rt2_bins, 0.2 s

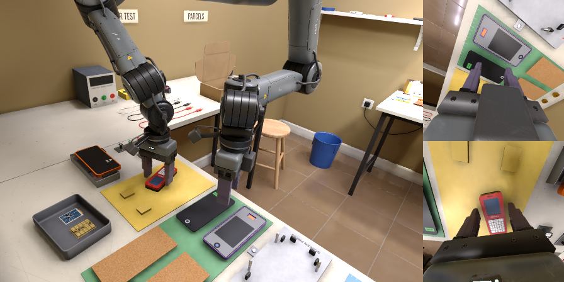R 310 78 26, 0 0 -100, 34 -94 0, 62. L 279 311 101, 0 0 -100, 93 36 0, 52. Base. Camera 679 599 506, -65 -58 -49, -69 72 8

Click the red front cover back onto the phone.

0 128 127 137 128 128 128 86 128 128 128 128 128 128 113 128 128 128
